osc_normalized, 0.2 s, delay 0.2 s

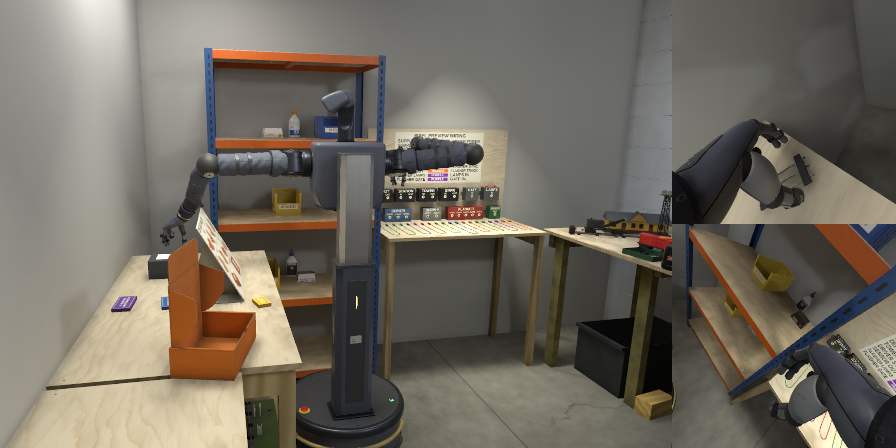R 349 -346 323, 0 0 -100, 91 42 0, 40, tips 15 20 125, 24 74 125, 6 75 126, -10 41 66, -21 39 60. L 343 721 60, -1 0 -100, -47 -88 0, 71, tips 15 -4 125, 24 -90 126, 7 -90 126, -10 -41 66, -21 -39 60. Base. Camera -1979 506 607, 96 -22 -20, -22 -97 1

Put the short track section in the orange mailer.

[0.000, 0.000, 0.000, 0.000, 0.000, 0.000, 0.18, 0.000, 0.000, 0.000, 0.000, 0.000, 0.000, 0.000, 0.000, 0.000, 0.000, 0.000, 0.000, 0.000, 0.000, 0.000, 0.016, -0.010, -0.151, 0.009, -0.018, 0.000, -0.42, 0.000, -0.018, 0.000, 0.000, 0.020, 0.000, 0.000, 0.014, 0.000, 0.000, 0.000, 0.000, 0.000, 0.000, 0.000, 0.000, 0.000, 0.000]
